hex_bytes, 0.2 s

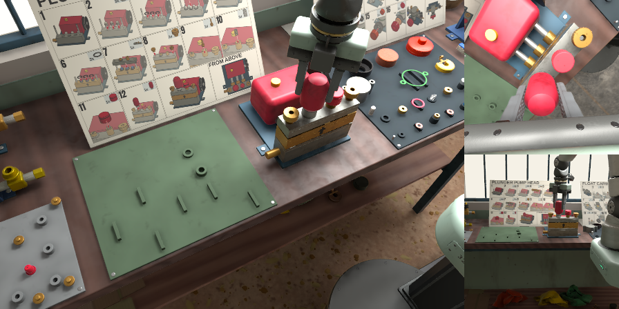R 150 458 480, -1 100 -1, 95 1 -32, 43. Camera 621, 1 80 60, 100 -1 0

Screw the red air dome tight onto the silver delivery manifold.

8027F6802808805D06A5E
